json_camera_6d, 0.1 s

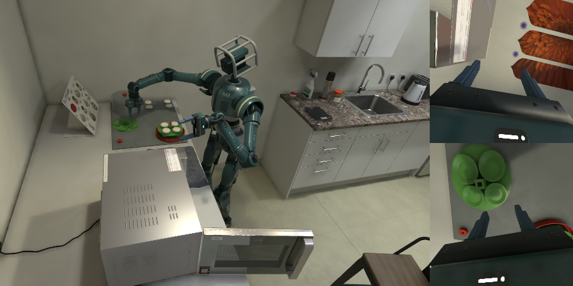R -561 -203 1938, -14 78 61, 70 -36 61, 56. L -159 -60 1323, -83 32 -45, 3 -79 -62, 88. Base. Camera 2056, 11 -80 -59
{"right": {"position": [-0.561, -0.203, 1.938], "rotation": [-0.698, -0.515, 0.497, 0.702, -0.360, 0.614], "gripper": 0.056}, "left": {"position": [-0.159, -0.060, 1.323], "rotation": [0.550, 0.527, -0.647, 0.026, -0.786, -0.618], "gripper": 0.088}, "base": [0.000, 0.000, 0.000]}

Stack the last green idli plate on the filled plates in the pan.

{"right": {"position": [-0.607, -0.211, 1.939], "rotation": [-0.650, -0.524, 0.550, 0.750, -0.325, 0.576], "gripper": 0.056}, "left": {"position": [-0.159, -0.060, 1.323], "rotation": [0.550, 0.528, -0.647, 0.026, -0.786, -0.618], "gripper": 0.088}, "base": [0.000, 0.000, 0.000]}
